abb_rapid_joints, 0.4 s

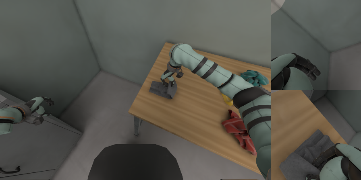R joints 60 45 -46 94 108 -118 25, 489 -198 62, -23 -51 -83, 34 76 -56, 8, tips 13 29 104, 17 50 105, 3 50 104. L joints -45 88 26 142 46 -61 93, 334 395 92, 9 1 -100, -97 -23 -9, 34, tips 13 -16 104, 18 -63 105, 3 -62 105. Torso joints 225. Base. Head 0 48. Camera 146 1 535, 55 0 -84, 0 -100 0
T_ROB_R: MoveAbsJ [59.9,45.5,-45.7,93.7,108.0,-118.2,25.4], vmax, fine, tool0;
T_ROB_R: g_MoveTo 7.8;
T_ROB_R: Set_thumb [13.0,29.4,103.9];
T_ROB_R: Set_index [17.1,50.2,105.0];
T_ROB_R: Set_middle [3.3,49.5,104.5];
T_ROB_L: MoveAbsJ [-45.3,88.2,26.4,142.5,45.8,-60.8,93.0], vmax, fine, tool0;
T_ROB_L: g_MoveTo 34.0;
T_ROB_L: Set_thumb [12.6,-16.0,104.2];
T_ROB_L: Set_index [17.6,-62.9,105.4];
T_ROB_L: Set_middle [3.4,-62.4,105.4];
Set_torso [224.5];
Set_base [0.0,0.0,0.0];
Set_head [0.0,48.1];

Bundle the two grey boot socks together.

T_ROB_R: MoveAbsJ [48.7,49.9,-33.2,101.3,104.3,-105.9,14.2], vmax, fine, tool0;
T_ROB_R: g_MoveTo 6.9;
T_ROB_R: Set_thumb [13.2,30.0,103.7];
T_ROB_R: Set_index [18.1,50.2,105.0];
T_ROB_R: Set_middle [3.3,49.0,104.0];
T_ROB_L: MoveAbsJ [-45.2,88.4,26.2,142.4,45.7,-60.8,93.2], vmax, fine, tool0;
T_ROB_L: Set_thumb [12.5,-16.1,104.2];
T_ROB_L: Set_index [17.6,-63.1,105.1];
T_ROB_L: Set_middle [3.5,-63.3,105.6];
Set_base [0.1,0.1,0.0];
Set_head [-0.1,48.1];
